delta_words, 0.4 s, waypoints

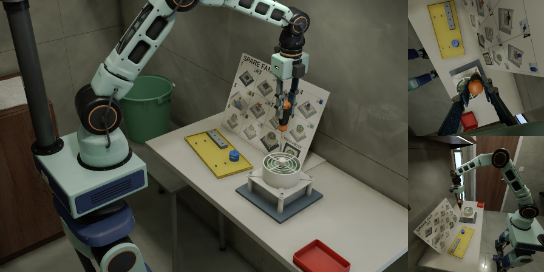R 249 693 1242, 0 100 0, 86 0 52, 31. Base. Camera 955, 0 54 84, 100 0 0

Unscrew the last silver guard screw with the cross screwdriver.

R near 1 cw 54 close 31 B500500500
